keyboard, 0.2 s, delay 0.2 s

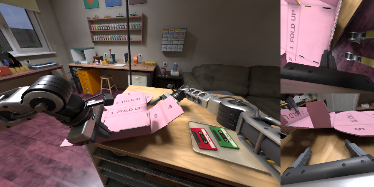R 97 352 455, -86 42 -27, -30 0 95, 110. L -116 282 222, 31 91 26, 10 25 -96, 2. Base. Camera 1168, 0 48 88, 100 0 0

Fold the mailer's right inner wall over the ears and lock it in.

R> a6 r10 s2 L> d4 f10 k1 j3 x2
